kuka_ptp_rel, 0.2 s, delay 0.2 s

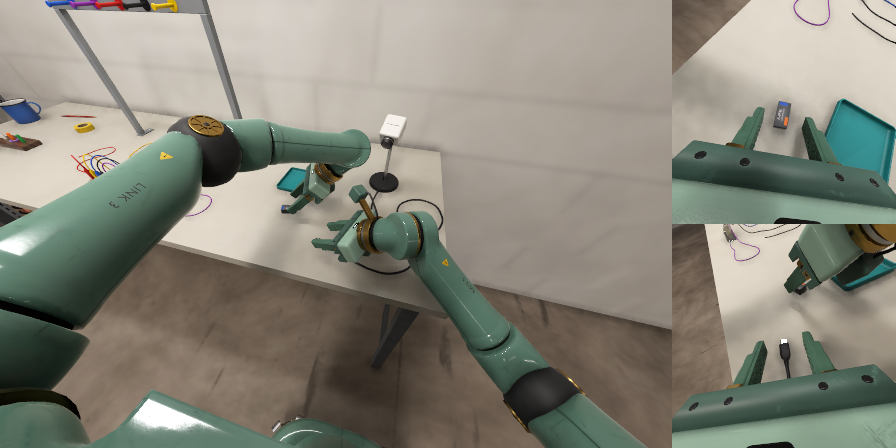R joints 49 5 -49 100 -154 74 -35, 505 135 860, 25 80 -55, 95 -30 1, 50. L joints 104 10 -117 54 135 -137 19, 598 252 856, -20 67 -72, 96 28 0, 54. Torso joints 227. Camera 192 22 1260, 65 18 -74, 27 -96 0

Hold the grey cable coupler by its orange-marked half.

R: PTP_REL {A1 -0.39, A2 -0.05, A3 -0.13, A4 -0.27, A5 -0.03, A6 -0.51, A7 -0.14}
L: PTP_REL {A1 -0.29, A2 0.13, A3 0.06, A4 0.11, A5 -0.42, A6 0.30, A7 -0.06}
